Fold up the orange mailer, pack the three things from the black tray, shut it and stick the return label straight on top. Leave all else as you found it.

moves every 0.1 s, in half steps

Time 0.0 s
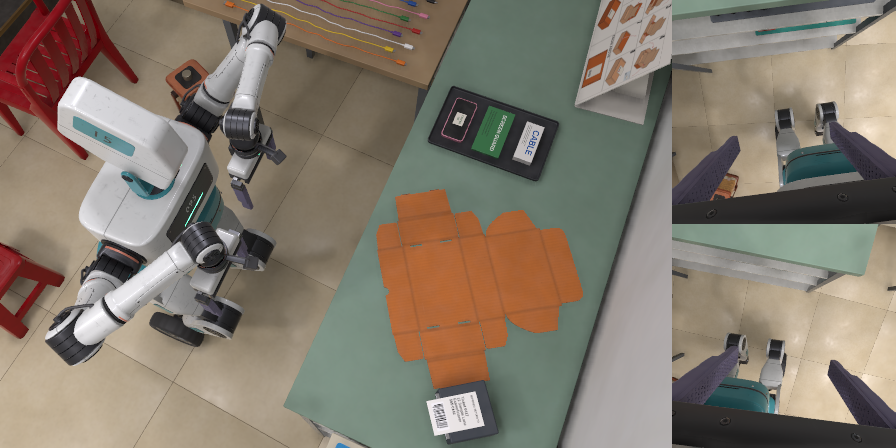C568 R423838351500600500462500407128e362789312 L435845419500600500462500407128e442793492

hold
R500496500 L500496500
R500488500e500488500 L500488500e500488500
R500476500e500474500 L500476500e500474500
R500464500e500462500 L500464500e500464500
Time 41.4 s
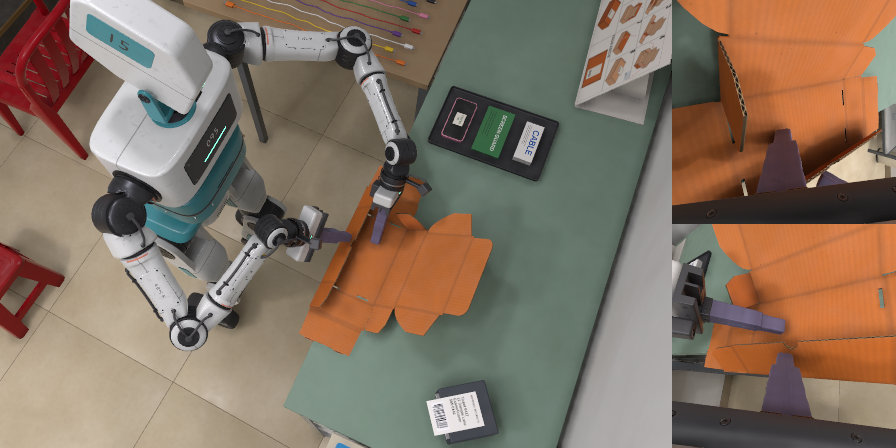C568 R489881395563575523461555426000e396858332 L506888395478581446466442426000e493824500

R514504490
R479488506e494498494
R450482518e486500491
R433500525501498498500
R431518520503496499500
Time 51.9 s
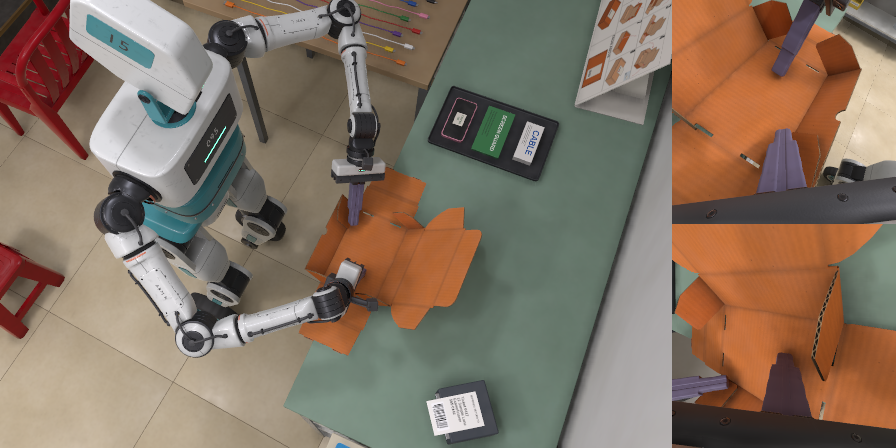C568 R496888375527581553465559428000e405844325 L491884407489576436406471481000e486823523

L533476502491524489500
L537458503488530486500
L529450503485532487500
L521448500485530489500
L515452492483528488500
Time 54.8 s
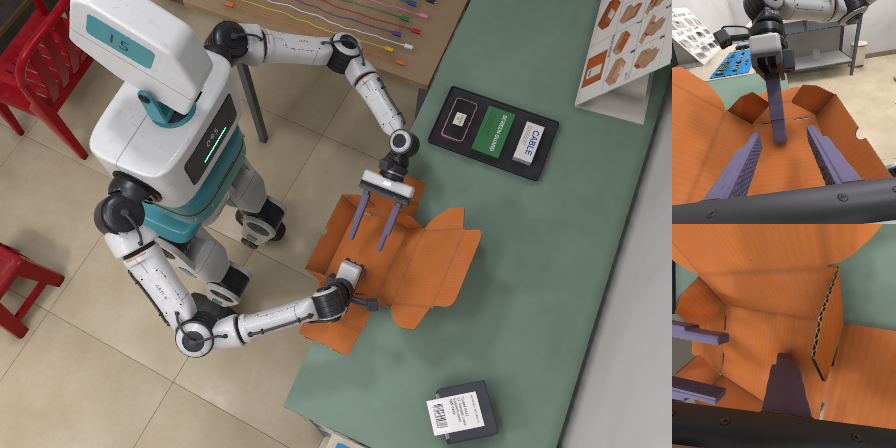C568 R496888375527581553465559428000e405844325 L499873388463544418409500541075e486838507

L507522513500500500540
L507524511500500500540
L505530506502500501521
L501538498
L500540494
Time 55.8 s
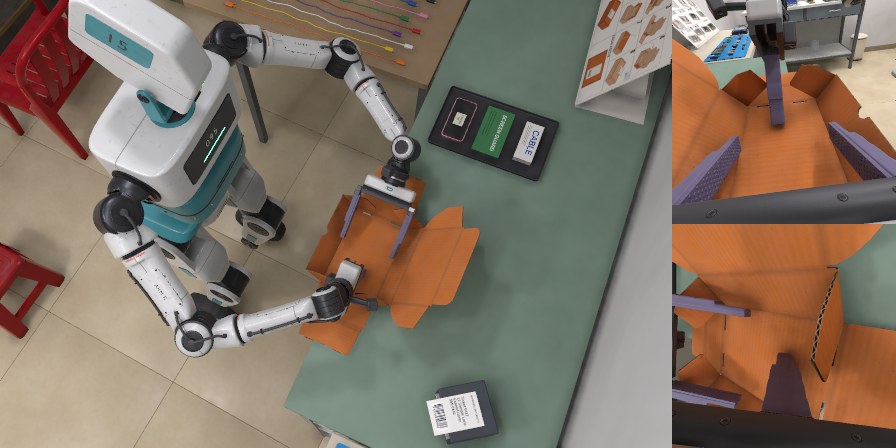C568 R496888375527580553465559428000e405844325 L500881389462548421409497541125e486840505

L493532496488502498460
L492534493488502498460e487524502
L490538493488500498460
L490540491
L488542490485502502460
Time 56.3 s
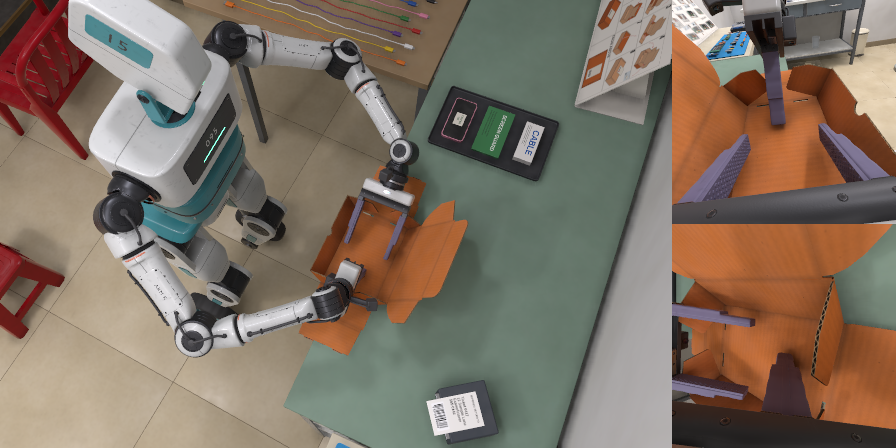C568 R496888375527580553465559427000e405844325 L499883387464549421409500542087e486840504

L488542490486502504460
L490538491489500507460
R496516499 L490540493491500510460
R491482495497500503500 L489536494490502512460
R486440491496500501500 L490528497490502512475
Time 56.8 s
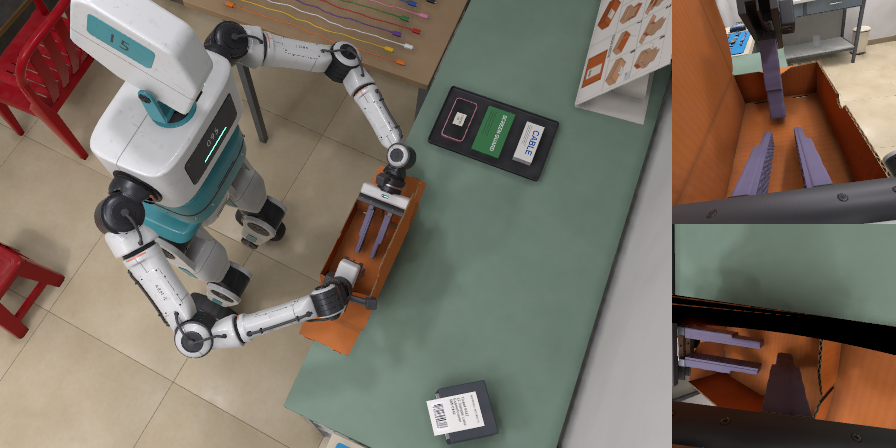C568 R495885375527582551465558427000e405844324 L499887385464548420409501542023e485842503

R484408484495500494500
R480406477496498492500
R471424459494500492500
R458446441491504489500
R446472433488506484500e410480453
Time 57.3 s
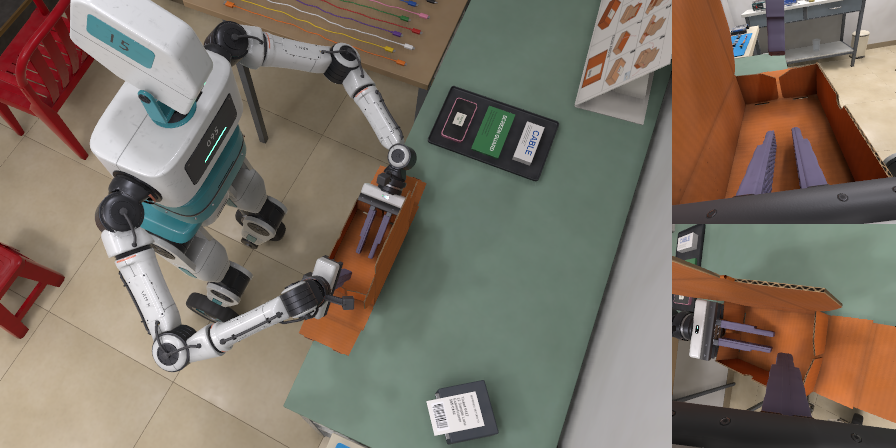C568 R486864364536582545469556423000e397836316 L498887385464547420409501542023e485843503

R439492435484508478500
R440504443481510475500
R442512452481510475500
R442516457481510475500
R444518457478510476500
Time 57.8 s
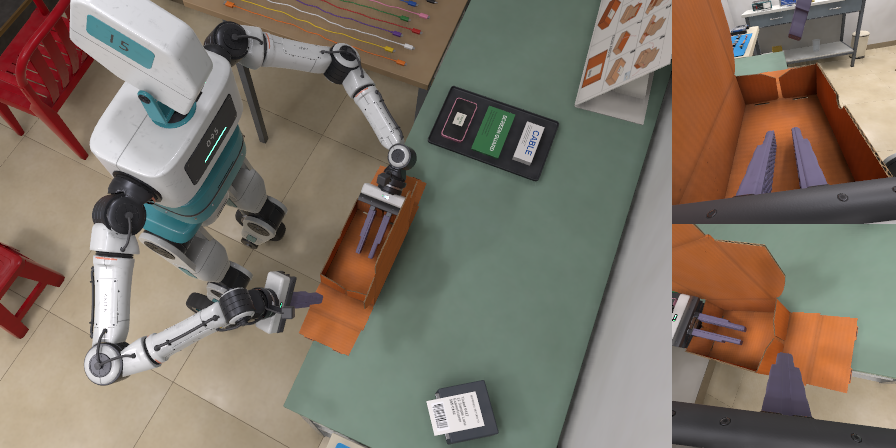C568 R469866350559577525473547416000e364830307 L498887385463547420409501542023e485843503

R447522460476510478500
R453528464475510480500
R459538470474512483500
R468544475473512487500
R476550478469512490500
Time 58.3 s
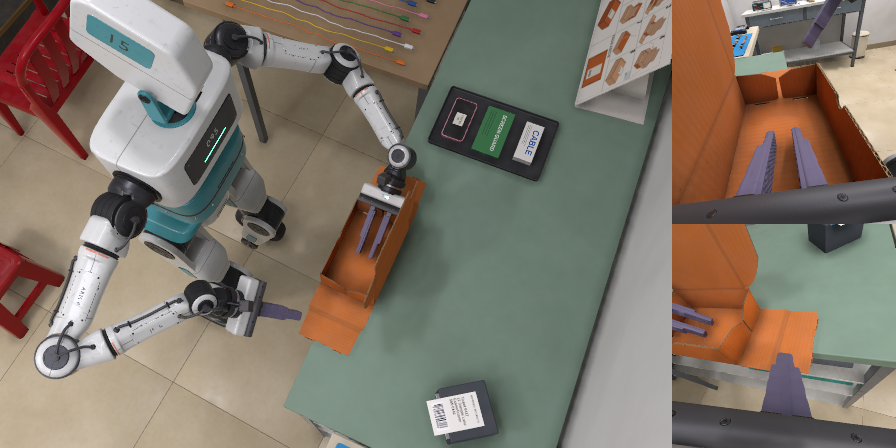C568 R458874342572570502471532410000e343816308 L498887385463547420409501542023e485843503

R479554479469512492500
R483554480469514492500
R483552480467514492500
R483550480467514492500
R483548482469514492500
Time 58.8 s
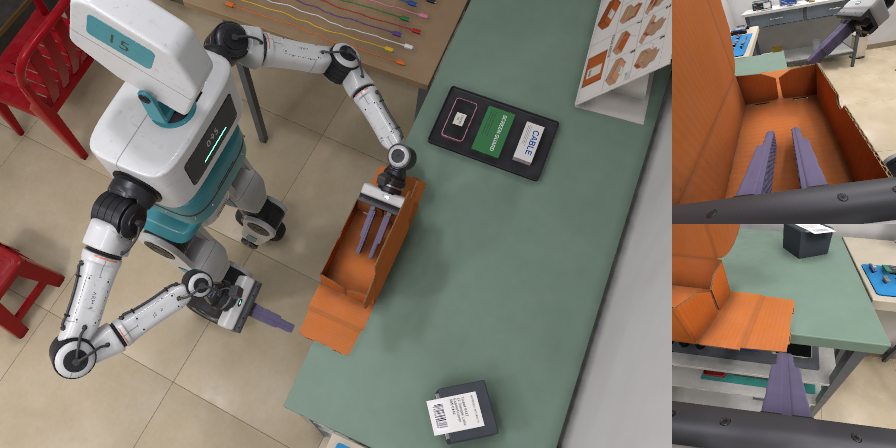C568 R452888338575561474462507408000e343830311 L498887385463547420409501542023e485843503

R489530488481510494500
hold
hold
R503502499499500502500
hold
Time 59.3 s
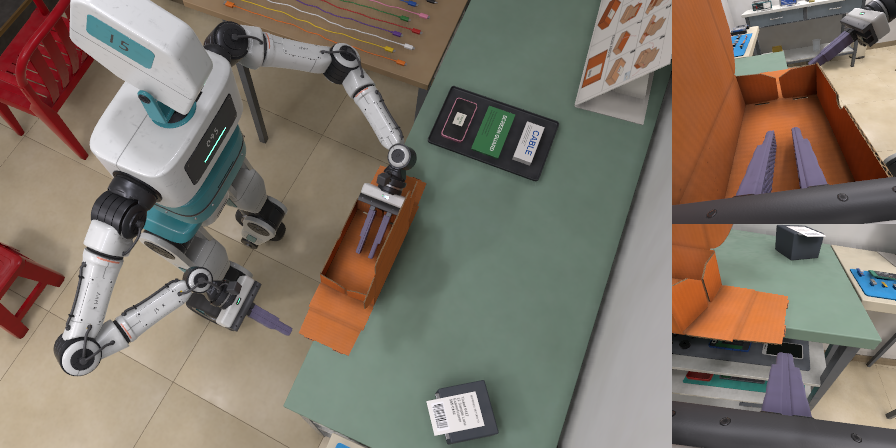C568 R450891336575556465458500409000e342836314 L498887385464547420409501542023e485843503

hold
R518514489500500500540
R533526481500500500540
R540530479500500500540
R536524480500500500540
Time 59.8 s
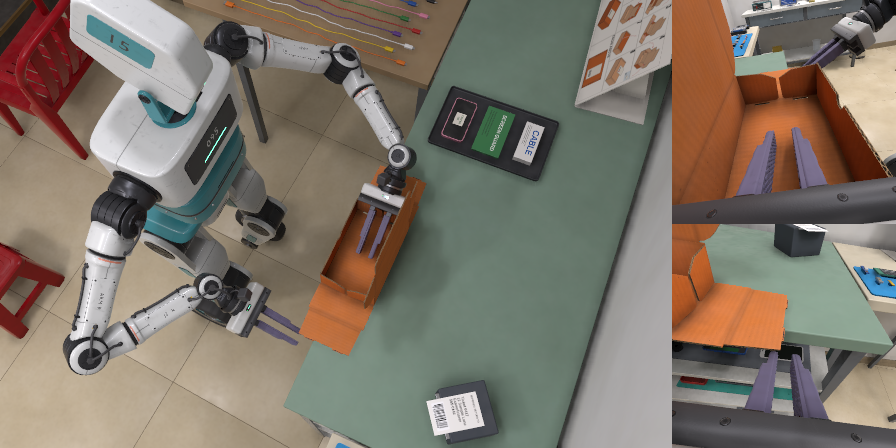C568 R457896333575556465458500409030e345841315 L498887385464547420409501542023e485843503

R521492486501498503540
R507456490503496505525
R504442495502492507500
R507446498502484507500
R515452500504474508500 L492522498
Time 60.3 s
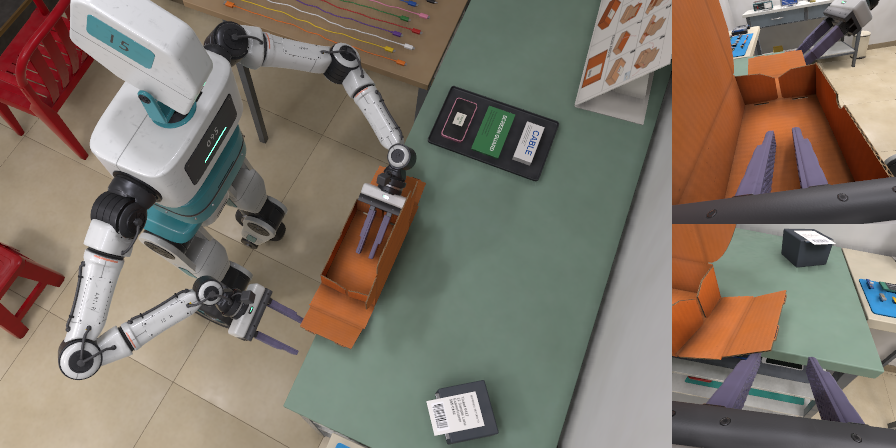C568 R459885331575560473467500406065e346832311 L498886385464547419409501541024e485843503

R518456503504468508500
R522454509502464507500
R529452515502464507500
R535450522503468505500
R537452528501472503500
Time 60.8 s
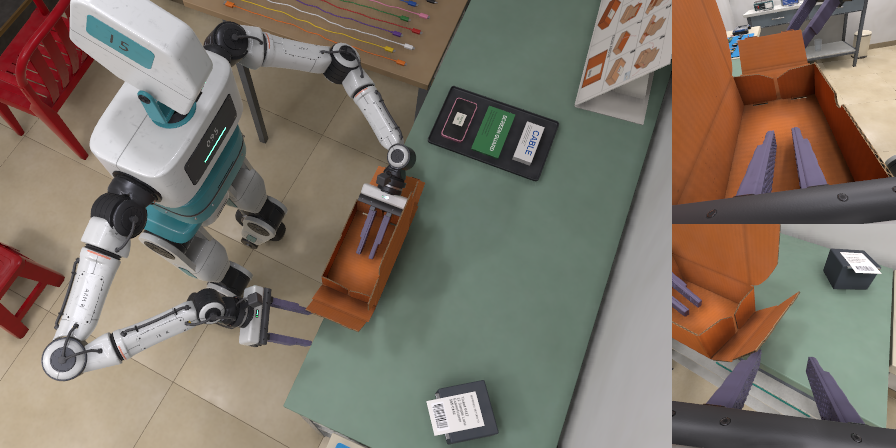C568 R466872335576565499498500400065e346819307 L499887385464547419409501541023e485843503

R539456535501478503500
R540462540500486500500
R544470539500492500500e556534497
R549478536
R554484534501502498500
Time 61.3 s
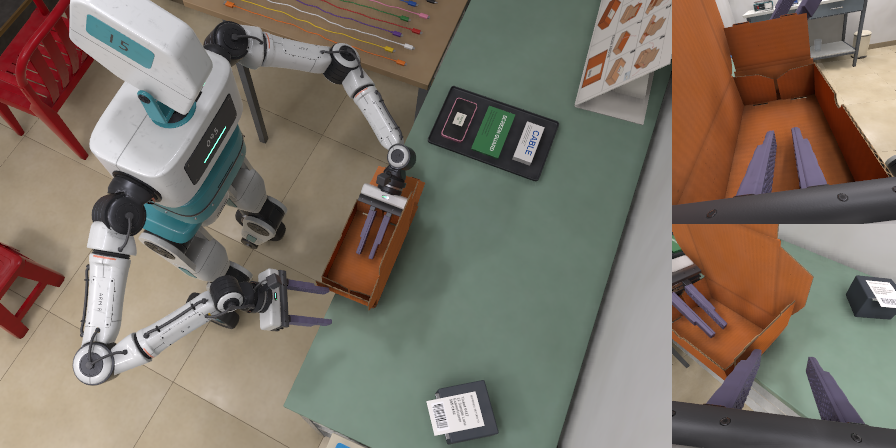C568 R477862346575566506508500400065e359827307 L499887385464547419409501541023e485843503

R557490533501504496500
R561498527501508498500
R561508526501512498500
R555514524501516498500
R546518521500520500500
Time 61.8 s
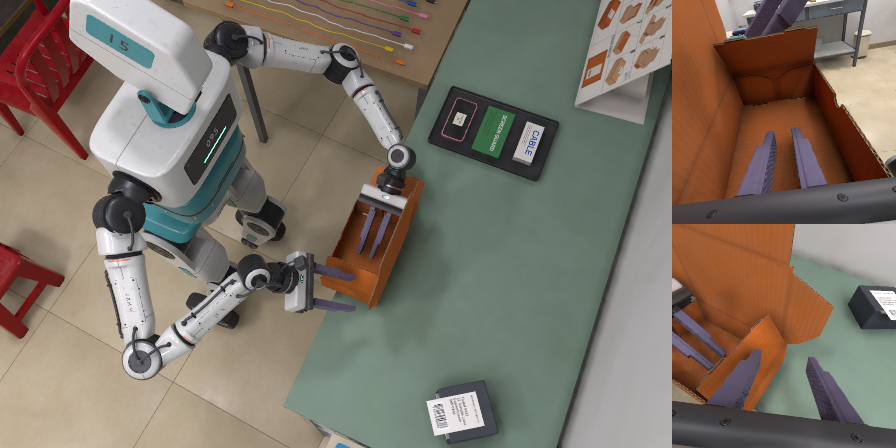C568 R492863353576564498498500400065e379839312 L499887385464547419409501541023e485843503

R536522520500528500500
R524530516500536500500
R520540510501538498500
R520550502499538496500
R519558487497532495500
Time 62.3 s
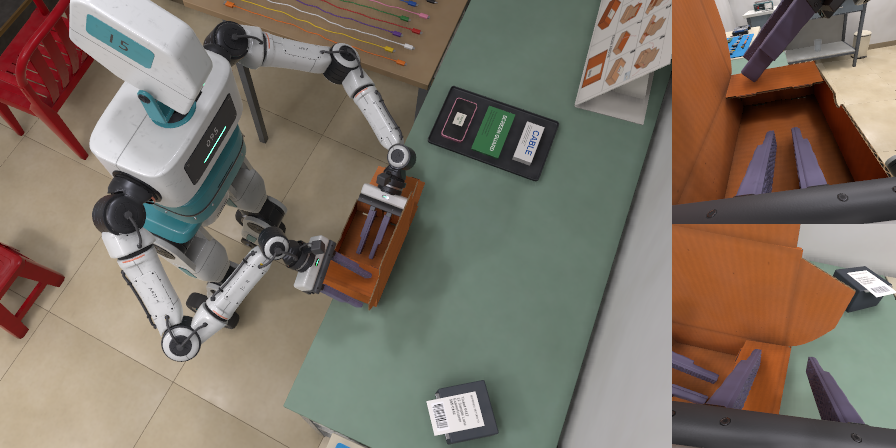C568 R498870356574563477469501405065e395851324 L499886385464547419409501541023e485843503

R515564480499524497500
R513558479498516499500e502516515
R512544487e500508506
R513536493
R510536495
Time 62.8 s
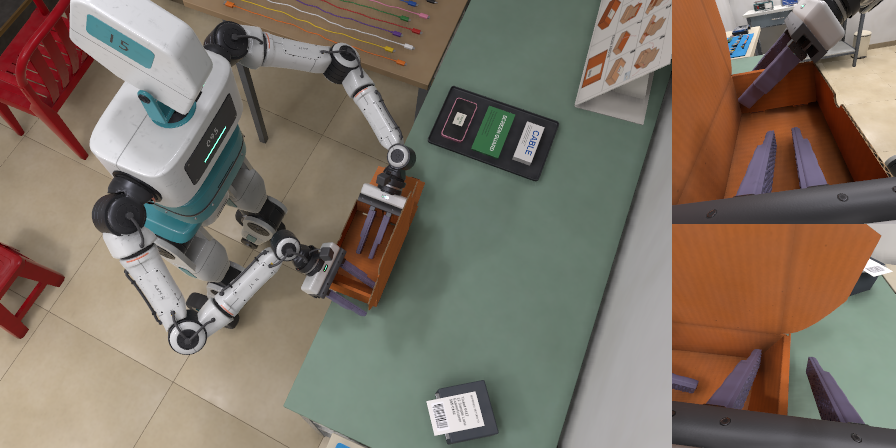C568 R501882353572561467458501409065e396856329 L498887385464547419409501541023e485843503

R507524498
hold
hold
hold
R501502496499498502460
R501502498499496502460
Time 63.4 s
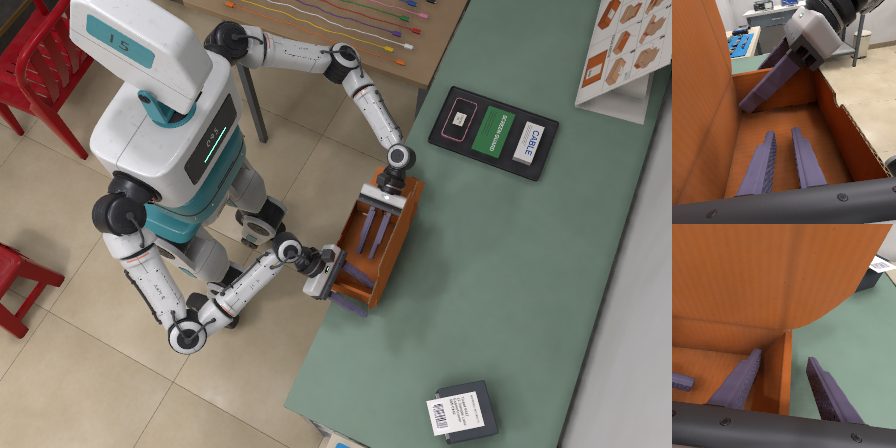C568 R502885353572561468459500409065e395856329 L498887385464547419409501541023e485843503

R503502499500494500460
R503500499500494500500
R503502499500496500460
R502500494500500500460
R501500490499502502490
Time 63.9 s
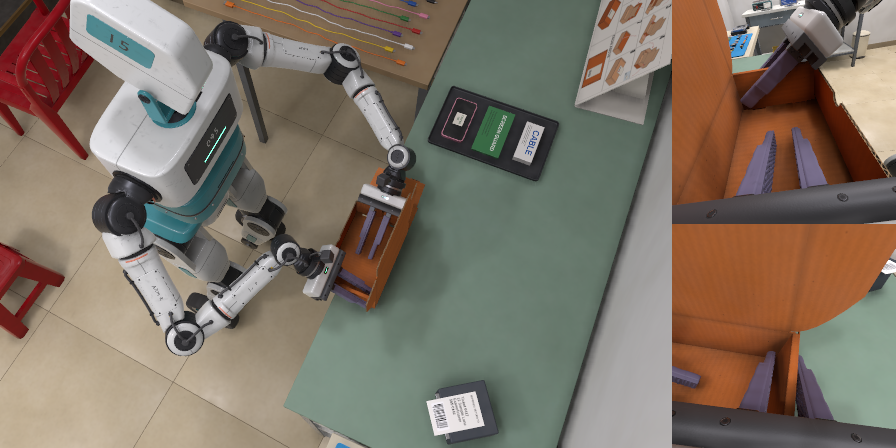C568 R502885354574561471463501407026e394856328 L498887385464547419409501541023e485843502

R501502490497502501490
R503504503497498501495
R503504505500498500494
R502502501500500500483
hold
hold
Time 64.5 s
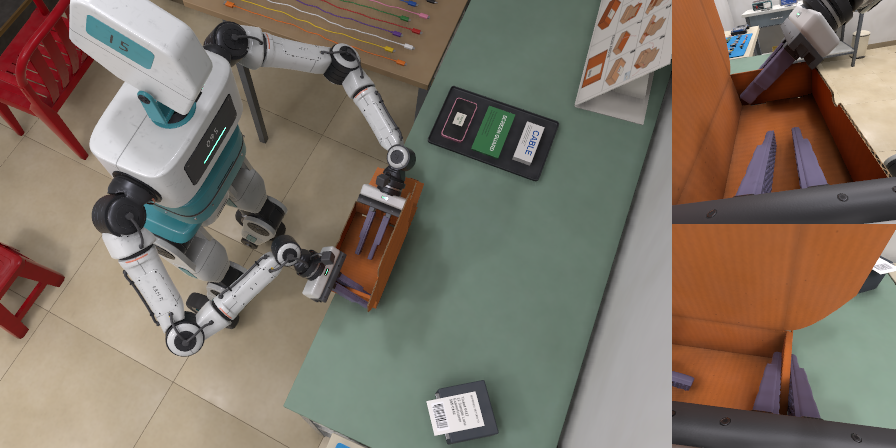C568 R502885353572562469461500408009e395856328 L498887384464547420409501541023e485843502

R502502501500500500500 L502502501500500500500
hold
hold
hold
R502502501
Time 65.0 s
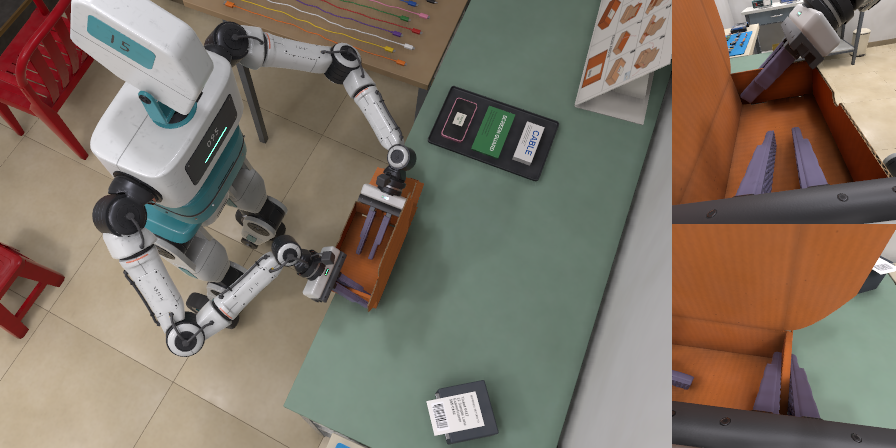C568 R502885353572562469461500408008e394856328 L498886385464548420409501541024e485843503

L499502497
L495500484495496503500
L487496469490492505500
L484482470
L486468483497498503500
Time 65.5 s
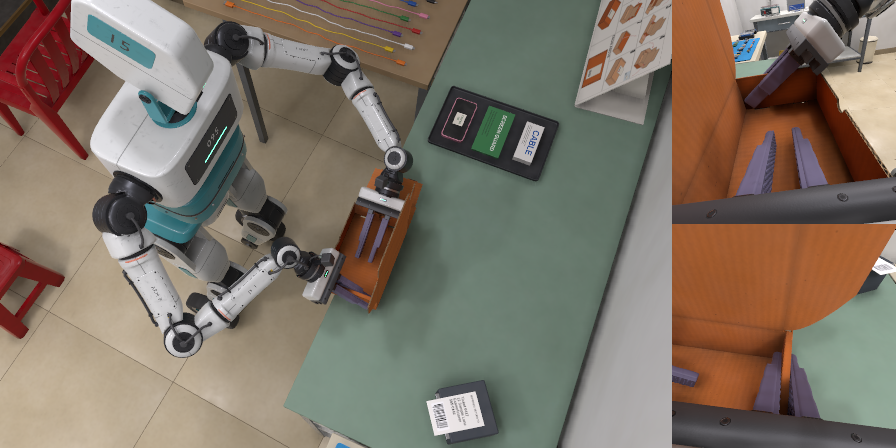C568 R502885352573562470462500407008e393855327 L498885381466544417407500538024e484844502

L501452517504494499500
L520448563514484496500e512440575
L531448589519480493500
L529450593521478494500
L523458587518474497500
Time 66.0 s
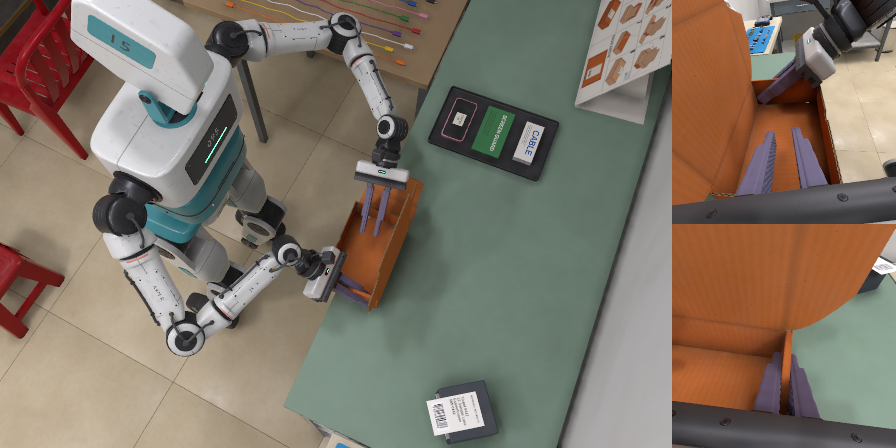C568 R502885353572562470461500408008e395856328 L502871397480555419403500524024e485830520

L518470583515470498500
L512484575513468500500
L505494564508466500500
L498502558504464501500
L497504558504462501500
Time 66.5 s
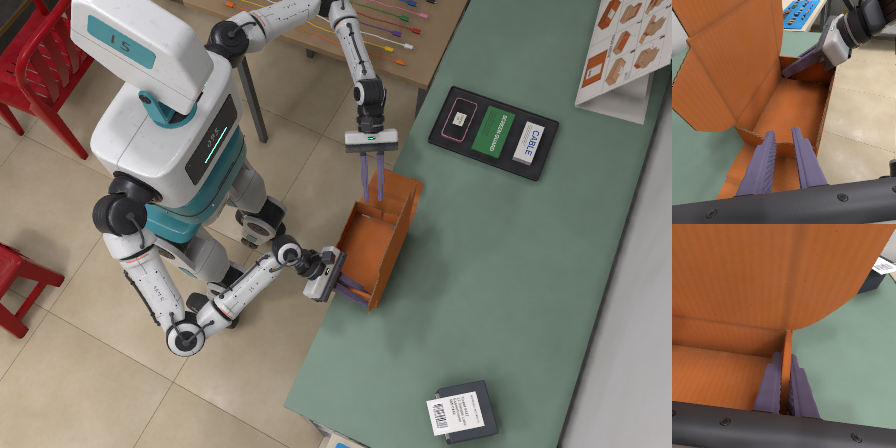C568 R502885353573562470461500408008e395856328 L505867417506563422400500492024e476819540

L498504558506462502500
L498504558505462504500
L497506558503462503500
L497506558504462501500
L499510556504462501500
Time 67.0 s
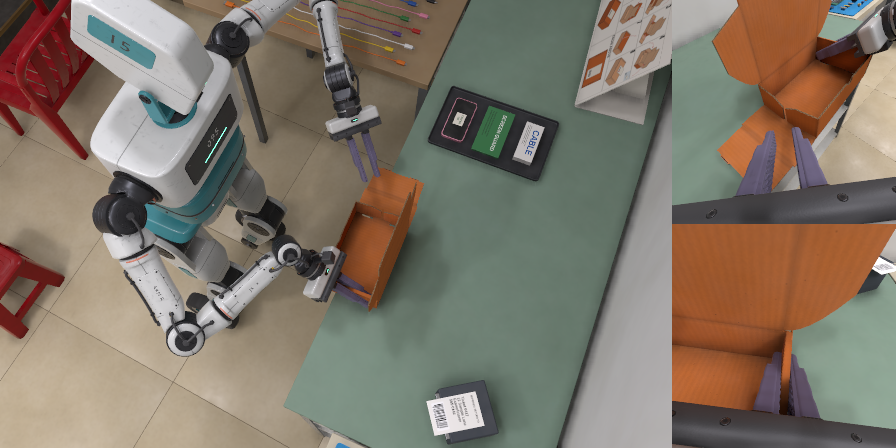C568 R502885353572562470461500408008e395856328 L504868433532566432410499457024e465814551

L500514552502462501500
L500524546497466501500
L501534538495472503500
L501544532491474501500
L501550530488476498500
